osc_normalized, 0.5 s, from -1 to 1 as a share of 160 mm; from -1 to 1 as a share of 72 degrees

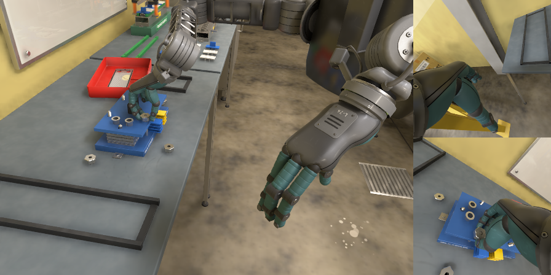R 514 -290 85, -1 1 -100, 57 -82 -2, 20, tips 13 27 124, 24 64 126, 5 61 124, -10 42 56. L 496 234 228, 0 0 -100, -100 0 0, 96, tips 15 12 123, 21 -106 124, 4 -106 125, -12 -107 122. Base. Camera 792 433 533, -46 -69 -56, -85 53 5

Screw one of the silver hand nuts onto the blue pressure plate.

[-0.005, 0.000, 0.003, -0.004, 0.001, -0.093, 0.45, -0.044, -0.189, 0.057, 0.016, 0.122, 0.033, -0.002, 0.083, 0.025, 0.000, 0.000, 0.000, 0.000, 0.000, 0.000, 0.000, 0.000, 0.000, -1.00, 0.000, 0.000, 0.000, 0.000, 0.000, 0.000, 0.000, 0.000, 0.000, 0.000, 0.000, 0.000, 0.000, 0.000, 0.000]
